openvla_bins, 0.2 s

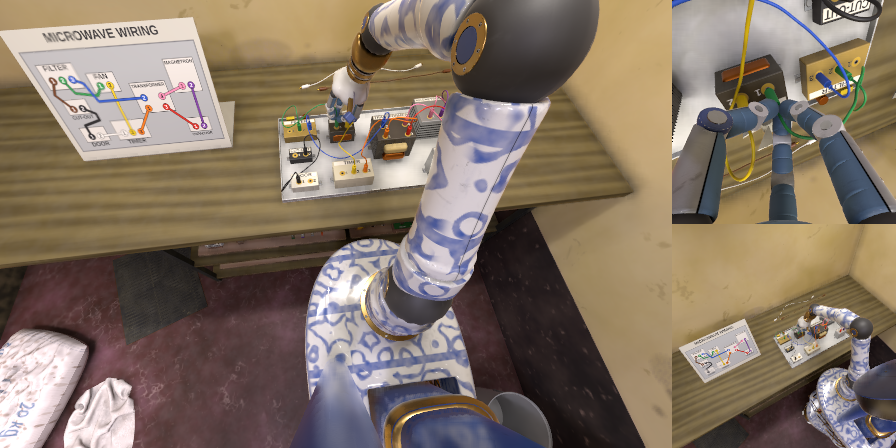R 0 -295 692, -33 20 92, -76 -63 -13, 1, tips 0 -14 146, 5 0 149, -5 0 149. Base. Head -7 66. Camera 1455, 0 -41 -91

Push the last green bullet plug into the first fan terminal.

128 128 128 128 128 128 4 128 128 128 128 128 128 128 128 128 128 128 128 128 128
